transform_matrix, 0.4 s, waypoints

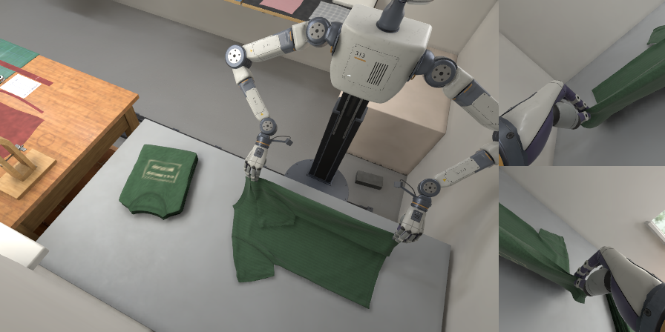R 525 -245 162, 33 3 -94, 94 8 33, 1, tips 15 37 125, 22 52 126, 8 53 127, -13 49 122, -28 49 109. L 505 360 160, 33 -1 -94, -94 2 -34, 0, tips 17 -38 125, 22 -52 126, 9 -52 126, -13 -47 122, -28 -49 109. Base. Camera 1159 -1 1299, -50 -22 -84, -45 89 4
right matrix: -0.087 0.939 0.334 0.525 0.996 0.082 0.029 -0.245 0.000 0.335 -0.942 0.162; gripper: 0.001; thumb: 0.015 0.037 0.125; index: 0.022 0.052 0.126; middle: 0.008 0.053 0.127; ring: -0.013 0.049 0.122; little: -0.028 0.049 0.109
left matrix: -0.024 -0.942 0.335 0.505 -1.000 0.023 -0.009 0.360 0.001 -0.335 -0.942 0.160; gripper: 0.000; thumb: 0.017 -0.038 0.125; index: 0.022 -0.052 0.126; middle: 0.009 -0.052 0.126; ring: -0.013 -0.047 0.122; little: -0.028 -0.049 0.109
base: 0.000 0.000 0.000

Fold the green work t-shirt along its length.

right matrix: -0.087 0.945 0.315 0.486 0.996 0.082 0.030 -0.246 0.002 0.316 -0.949 0.122; gripper: 0.000; thumb: 0.021 0.082 0.100; index: 0.018 0.025 0.112; middle: 0.005 0.038 0.118; ring: -0.012 0.047 0.121
left matrix: -0.026 -0.947 0.320 0.468 -1.000 0.024 -0.010 0.358 0.002 -0.320 -0.947 0.121; thumb: 0.021 -0.081 0.100; index: 0.018 -0.025 0.112; middle: 0.005 -0.038 0.118; ring: -0.013 -0.047 0.121
base: 0.000 0.000 0.001
